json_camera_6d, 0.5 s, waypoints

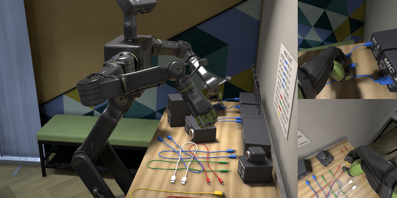R 221 72 1253, 38 65 66, 42 51 -75, 19, tips 15 30 125, 21 64 125, 4 64 125, -12 65 122, -27 67 109. L 442 31 2108, 42 83 35, 7 36 -93, 9, tips 17 -30 105, 18 -64 106, 6 -44 73, -10 -41 65, -21 -39 59. Base. Camera 794, 0 -94 -35
{"right": {"position": [0.221, 0.072, 1.253], "rotation": [0.822, -0.563, 0.084, 0.424, 0.506, -0.751], "gripper": 0.019, "thumb": [0.015, 0.030, 0.125], "index": [0.021, 0.064, 0.125], "middle": [0.004, 0.064, 0.125], "ring": [-0.012, 0.065, 0.122], "little": [-0.027, 0.067, 0.109]}, "left": {"position": [0.442, 0.031, 2.108], "rotation": [0.903, -0.419, -0.098, 0.067, 0.361, -0.930], "gripper": 0.009, "thumb": [0.017, -0.030, 0.105], "index": [0.018, -0.064, 0.106], "middle": [0.006, -0.044, 0.073], "ring": [-0.010, -0.041, 0.065], "little": [-0.021, -0.039, 0.059]}, "base": [0.000, 0.000, 0.000]}

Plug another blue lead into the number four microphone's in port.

{"right": {"position": [0.222, 0.072, 1.253], "rotation": [0.822, -0.564, 0.084, 0.424, 0.507, -0.750], "gripper": 0.020, "thumb": [0.015, 0.030, 0.125], "index": [0.021, 0.064, 0.125], "middle": [0.004, 0.064, 0.125], "ring": [-0.012, 0.065, 0.122], "little": [-0.028, 0.067, 0.109]}, "left": {"position": [0.456, 0.062, 2.120], "rotation": [0.904, -0.405, -0.135, 0.021, 0.358, -0.933], "gripper": 0.011, "thumb": [0.017, -0.028, 0.106], "index": [0.017, -0.065, 0.107], "middle": [0.006, -0.044, 0.074], "ring": [-0.010, -0.040, 0.066], "little": [-0.021, -0.039, 0.059]}, "base": [0.000, 0.000, -0.001]}
